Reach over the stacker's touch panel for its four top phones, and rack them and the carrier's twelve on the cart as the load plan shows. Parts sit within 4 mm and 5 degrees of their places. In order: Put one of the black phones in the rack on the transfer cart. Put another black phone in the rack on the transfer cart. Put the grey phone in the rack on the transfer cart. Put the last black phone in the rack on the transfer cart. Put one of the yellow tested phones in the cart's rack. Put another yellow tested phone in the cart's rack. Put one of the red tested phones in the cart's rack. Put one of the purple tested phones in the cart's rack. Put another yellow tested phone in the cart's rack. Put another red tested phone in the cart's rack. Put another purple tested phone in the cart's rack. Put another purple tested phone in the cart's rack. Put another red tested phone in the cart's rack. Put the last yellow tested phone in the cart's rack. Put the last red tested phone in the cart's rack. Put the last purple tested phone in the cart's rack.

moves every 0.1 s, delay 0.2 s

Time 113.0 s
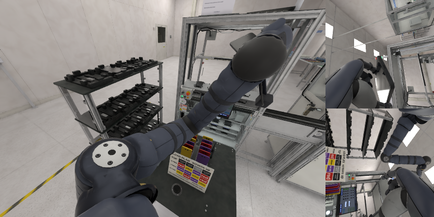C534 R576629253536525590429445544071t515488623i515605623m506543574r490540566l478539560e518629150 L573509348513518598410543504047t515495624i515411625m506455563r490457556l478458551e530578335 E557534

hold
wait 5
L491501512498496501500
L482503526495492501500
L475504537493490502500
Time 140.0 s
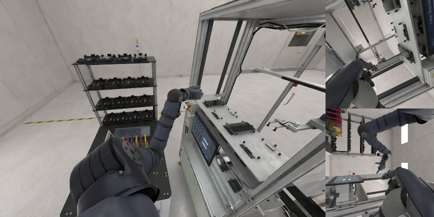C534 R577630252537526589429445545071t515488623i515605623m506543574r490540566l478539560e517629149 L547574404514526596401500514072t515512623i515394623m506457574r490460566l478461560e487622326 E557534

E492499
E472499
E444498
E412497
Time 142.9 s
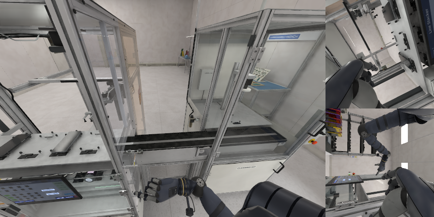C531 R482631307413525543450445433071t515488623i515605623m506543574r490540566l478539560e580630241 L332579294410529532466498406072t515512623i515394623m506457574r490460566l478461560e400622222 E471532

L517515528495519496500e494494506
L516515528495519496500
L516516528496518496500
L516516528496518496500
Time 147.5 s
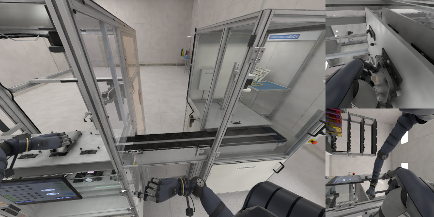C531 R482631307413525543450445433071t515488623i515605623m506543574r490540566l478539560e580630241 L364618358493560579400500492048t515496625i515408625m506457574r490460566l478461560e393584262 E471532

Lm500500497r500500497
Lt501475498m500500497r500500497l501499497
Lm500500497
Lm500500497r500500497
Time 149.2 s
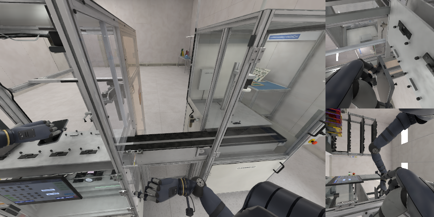C531 R482631307413525543451445433071t515488623i515605623m506543574r490540566l478539560e580630241 L368589349472550582406503466047t516496625i516412626m506455563r490458556l478458551e396604250 E471532

L512460481508483500500e509510499
L512460482508484500500e508506502
L512459482509484500500e508502506
L512459481508483500500e508500510
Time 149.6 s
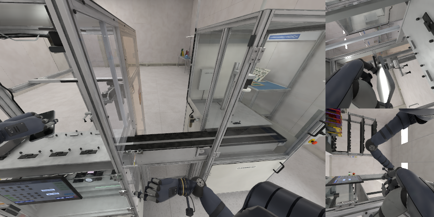C531 R482631307413525543451445433071t515488623i515605623m506543574r490540566l478539560e580630241 L372571341452540578418509444047t516496625i516412626m506455563r490458556l478458551e400610247 E471532

L512460481508483500500e505496511
L512459482508483500500e495490507
L512459482508483500500e495486510
L511460482508483500500e497484515
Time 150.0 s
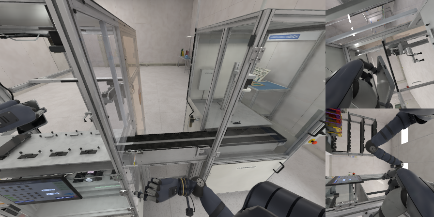C531 R482631307413525543450445433071t515488623i515605623m506543574r490540566l478539560e580630241 L376554332434531568434517427047t516496625i516412626m506455563r490458556l478458551e403610251 E471532

L511460482509483500500e492479514
L511460483509483500500e493475516
L511459483508483500500e496471520
L511459482508483500500e492464517
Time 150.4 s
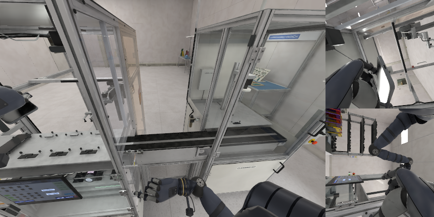C531 R482631307413525543450445433071t515488623i515605623m506543574r490540566l478539560e580630241 L381536324418524552454527416047t516496625i516412626m506455563r490458556l478458551e400602256 E471532

L511459482508482500500e492462517
L509463484507484500500
L508470487506487500500
L506480492504492500500e497478507
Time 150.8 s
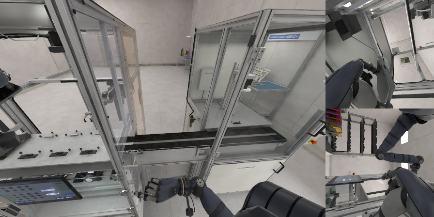C532 R482631307413525543450445433071t515488623i515605623m506543574r490540566l478539560e580630241 L385519316407519532477538411047t516496625i516412626m506455563r490458556l478458551e397588263 E471532

L503491496
L499498498500499500500
hold
hold
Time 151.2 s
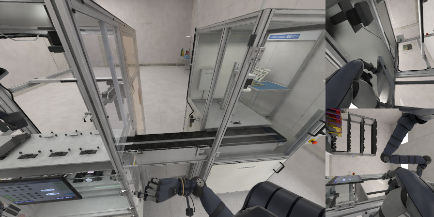C532 R482631307413525543451445433071t515488623i515605623m506543574r490540566l478539560e580630241 L387509311404518521488544411047t516496625i516412626m506455563r490458556l478458551e396579267 E471532

hold
hold
L501499500
hold
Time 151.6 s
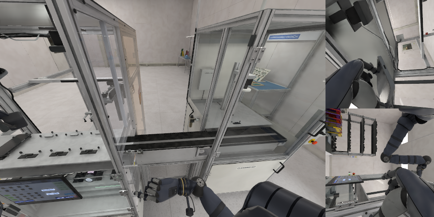C531 R482631307413525543450445433071t515488623i515605623m506543574r490540566l478539560e580630241 L387510311404518521489543411047t516496625i516412626m506455563r490458556l478458551e397579267 E471532

hold
hold
B500500501
B500500506
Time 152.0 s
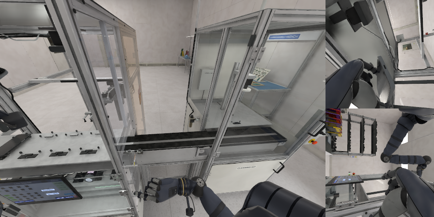C531 R482631307413525543450445433071t515488623i515605623m506543574r490540566l478539560e580630241 L387510311404518521489543411047t516496625i516412626m506455563r490458556l478458551e397579267 E471532

B501500514
B502500523
B502500531
L498500499 B502500538
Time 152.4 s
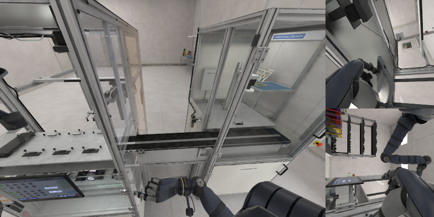C532 R482631307413525543451445433071t515488623i515605623m506543574r490540566l478539560e580630240 L387509311404518521489543411047t516496625i516412626m506455563r490458556l478458551e397579268 E471532

R499500499 B503500545
B503500552
L500500499 B503500558
B504500563
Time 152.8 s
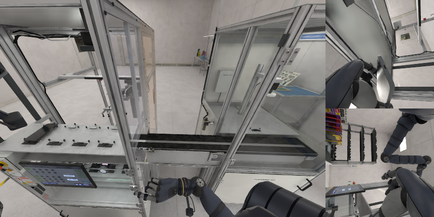C532 R482631307413525543451445433071t515488623i515605623m506543574r490540566l478539560e580630240 L387509311404518521489543411047t516496625i516412626m506455563r490458556l478458551e398579269 E471532

B505500568
R499500500 L499499499t502475499i501524498r500499500 B505500573
B504500577
B505500581
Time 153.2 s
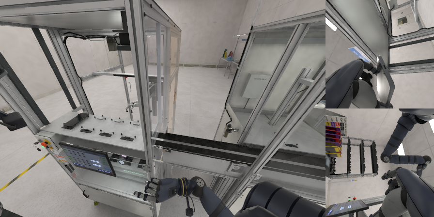C532 R482631307413525543451445433071t515488623i515605623m506543574r490540566l478539560e580630239 L387510311404518521489543411047t516496625i516412626m506455563r490458556l478458551e398579270 E471532

B505500583
B505500585
L500500499 B505500585
Lt499474498 B506500585
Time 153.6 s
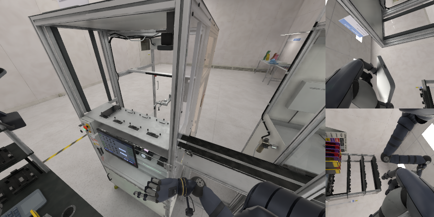C532 R482631307413525543451445433071t515488623i515605623m506543574r490540566l478539560e581630239 L386509311404518521489543411048t517496625i515412626m506455563r490457556l478458551e398579270 E471532

B506500585
B505500584
B505500582
L501499499 B505500579
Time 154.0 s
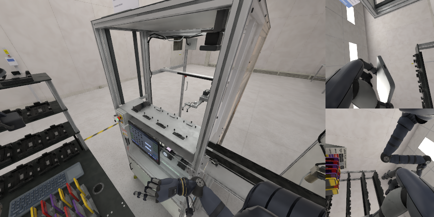C532 R482631307413526543450445433071t515488623i515605623m506543574r490540566l478539560e581630238 L386510311404518521489543411048t517496625i515412626m506455563r490457556l478458551e398579270 E471532

B505500575
B504500570
B504500565
B504500559
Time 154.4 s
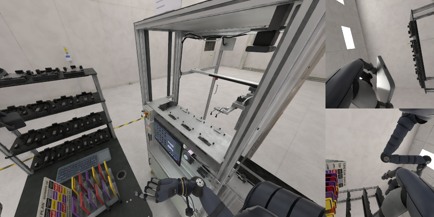C531 R482631307413526543450445433071t515488623i515605623m506543574r490540566l478539560e581630239 L386510311404518521489543411048t517496625i515412626m506455563r490457556l478458551e398579270 E471532

B504500553
B503500547
B503500540
L502499500 B502500532
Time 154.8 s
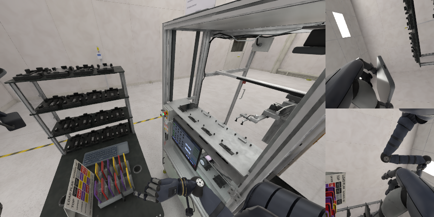C531 R482631307413526543450445433071t515488623i515605623m506543574r490540566l478539560e580630240 L386510311404518521489543411048t517496625i515412626m506455563r490457556l478458551e397579269 E471532

L502499501 B502500524
B501500516
R502500500 L502500501 B501500508
hold
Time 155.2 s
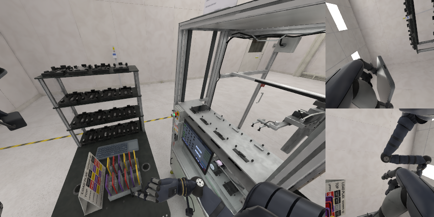C531 R482631307413526543450445433071t515488623i515605623m506543574r490540566l478539560e580630241 L387510311404518521489543411048t517496625i515412626m506455563r490457556l478458551e397579268 E471532

hold
hold
hold
L500499499t499475498
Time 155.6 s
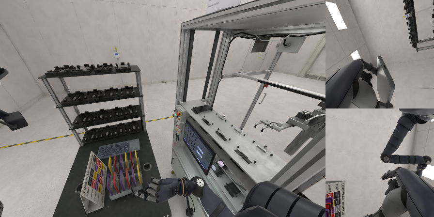C532 R482631307413525543450445433071t515488623i515605623m506543574r490540566l478539560e580630241 L387510312404518521489543411048t517496625i515412626m506455563r490457556l478458551e397579267 E471532

hold
hold
hold
hold
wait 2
